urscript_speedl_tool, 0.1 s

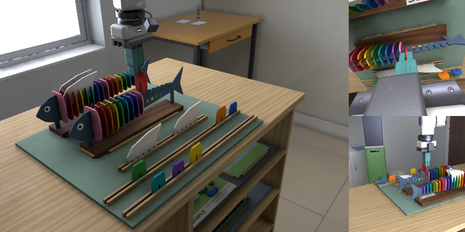R -107 297 802, 0 100 0, 65 0 76, 3. Camera 1259, -1 48 88, 100 2 0

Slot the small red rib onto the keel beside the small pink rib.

speedl(in_tool([-0.001, 0.001, 0.063, 0.00, 0.00, 0.00]), a=5)
rq_move(255)
